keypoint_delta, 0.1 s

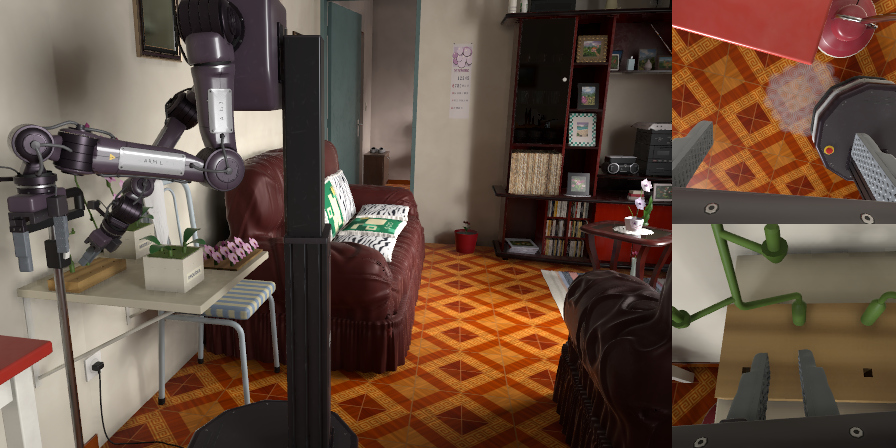R -729 464 1493, -67 74 8, 13 0 99, 22. L -544 289 956, 0 100 0, 4 0 100, 110. Base. Camera 542, 0 23 97, 100 0 0

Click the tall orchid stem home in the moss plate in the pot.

R488521506488491516495491515 L500500500500501499500500499 B500500500
